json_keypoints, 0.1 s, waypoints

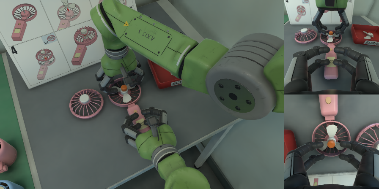R 538 -138 26, 0 0 -100, 30 96 0, 37, tips 18 -26 130, 18 27 130, -18 26 130, -18 -26 130. L 409 -104 44, 86 -26 -44, -29 -96 0, 8, tips 18 12 131, 18 -12 131, -18 -12 131, -18 12 131. Base. Camera 187 67 604, 41 -34 -85, -64 -77 -1
{"right": {"points": [537.9, -138.5, 146.0, 529.3, -165.5, 25.9, 546.1, -111.1, 26.0], "thumb": [18.1, -26.2, 130.3], "index": [18.4, 26.7, 130.2], "middle": [-18.4, 26.0, 130.2], "ring": [-18.4, -26.2, 130.3]}, "left": {"points": [305.6, -73.0, 96.9, 404.9, -117.3, 44.3, 412.9, -90.7, 44.3], "thumb": [18.4, 12.0, 130.7], "index": [18.4, -11.9, 130.6], "middle": [-18.4, -11.8, 130.6], "ring": [-18.4, 12.1, 130.6]}, "base": [0.0, 0.0, 0.000]}

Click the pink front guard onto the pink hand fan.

{"right": {"points": [539.0, -139.4, 153.7, 530.2, -166.6, 33.6, 547.2, -111.6, 33.7], "thumb": [18.0, -26.1, 130.3], "index": [18.4, 26.6, 130.3], "middle": [-18.4, 25.4, 129.8], "ring": [-18.4, -25.9, 130.2]}, "left": {"points": [305.9, -69.9, 85.8, 404.8, -114.3, 32.5, 412.8, -88.2, 32.6], "thumb": [18.4, 12.4, 130.4], "index": [18.4, -11.6, 130.3], "middle": [-18.4, -11.0, 132.3], "ring": [-18.4, 21.1, 136.4]}, "base": [-0.1, 0.2, 0.000]}
